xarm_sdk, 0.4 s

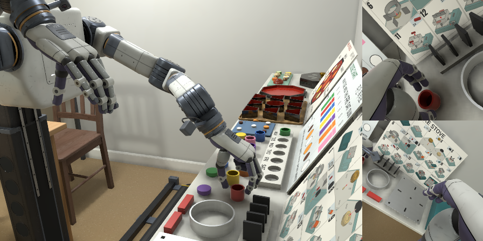R 460 -333 301, 0 0 -100, 100 0 0, 96, tips 15 -12 123, 21 106 124, 4 106 125, -13 107 122, -28 104 102. L 678 -92 37, 0 0 -100, -100 0 0, 41, tips 15 -19 125, 24 -75 125, 7 -75 125, -10 -40 66, -21 -39 59. Base. Camera 848 -796 459, -38 87 -33, 92 38 -5
right.set_servo_cartesian([460.3, -333.1, 301.3, -180.0, 0.0, 90.0])
right.set_gripper_position(850)
right.move_thumb(15.0, -12.0, 123.1)
right.move_index(21.1, 105.7, 124.2)
right.move_middle(3.9, 106.3, 125.3)
right.move_ring(-12.5, 106.7, 121.6)
right.move_little(-28.1, 104.4, 102.2)
left.set_servo_cartesian([678.3, -92.3, 37.3, -180.0, -0.2, -90.1])
left.set_gripper_position(362)
left.move_thumb(15.2, -19.0, 124.6)
left.move_index(24.0, -74.9, 125.4)
left.move_middle(6.6, -74.9, 125.3)
left.move_ring(-9.9, -40.1, 66.2)
left.move_little(-21.1, -39.5, 59.3)
base.move(0.0, 0.0, 0.0)

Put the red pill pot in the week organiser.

right.set_servo_cartesian([460.4, -332.8, 301.4, -180.0, 0.0, 90.0])
left.set_servo_cartesian([678.7, -92.1, 29.0, -180.0, -0.2, -90.1])
left.set_gripper_position(278)
left.move_thumb(15.2, -23.5, 124.1)
left.move_index(23.5, -71.9, 124.9)
left.move_middle(6.6, -71.9, 124.8)
left.move_ring(-10.0, -40.1, 66.3)
left.move_little(-20.8, -39.5, 59.3)
base.move(0.0, 0.2, 0.0)
